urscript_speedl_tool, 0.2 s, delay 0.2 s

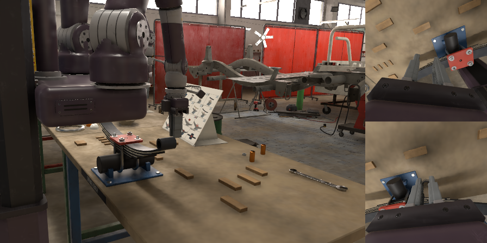R -19 256 1040, 1 100 0, 46 0 -89, 16. L -148 160 1261, -1 100 0, -3 0 -100, 32. Base. Camera 425, 0 20 98, 100 -2 0

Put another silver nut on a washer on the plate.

speedl(in_tool([-0.013, -0.065, -0.015, 0.00, -0.03, -0.50]), a=5) # right
rq_move(255) # right
speedl(in_tool([-0.001, -0.002, 0.001, 0.00, 0.00, 0.00]), a=5) # left
rq_move(169) # left
set_base([0.000, 0.000, 0.00])
